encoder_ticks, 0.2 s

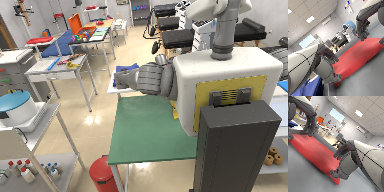R joints 54 32 -64 83 6 -52 73, 816 -78 348, 39 6 -92, 91 13 39, 45, tips 14 20 134, 25 81 135, 7 81 136, -11 81 132. L joints 57 35 -69 82 8 -46 75, 821 87 349, 38 -8 -92, -90 18 -39, 46, tips 14 -20 134, 25 -81 135, 6 -82 135, -11 -82 132. Torso joints 937. Base. Camera -515 264 1028, 82 1 -57, -5 -99 -10
2663,2413,1314,2991,2112,1461,2883,45,14,20,134,25,81,135,7,81,136,-11,81,132,2692,2448,1267,2985,2143,1521,2897,46,14,-20,134,25,-81,135,6,-82,135,-11,-82,132,937,0,0,2048

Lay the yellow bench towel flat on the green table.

2666,2434,1314,3045,2124,1424,2885,45,13,20,134,24,82,135,6,82,135,-11,81,132,2693,2471,1269,3040,2152,1486,2898,45,14,-20,134,25,-81,136,6,-82,135,-11,-82,132,938,0,0,2048
